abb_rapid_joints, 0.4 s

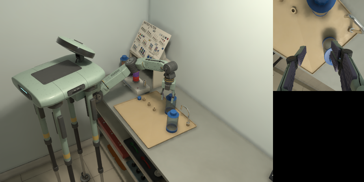R joints 15 118 79 75 -115 -107 58, 516 -453 222, 0 1 -100, 43 -91 -1, 57. Torso joints 608. Base. Camera -617 -1264 1243, 59 57 -57, 70 -72 0
MoveAbsJ [14.6,117.7,78.8,75.2,-115.3,-107.1,58.4], vmax, fine, tool0;
g_MoveTo 56.8;
Set_torso [608.4];
Set_base [0.0,0.0,0.0];

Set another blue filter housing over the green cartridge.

MoveAbsJ [29.1,117.1,84.1,61.1,-111.8,-107.4,59.9], vmax, fine, tool0;
Set_base [0.0,-0.1,0.0];
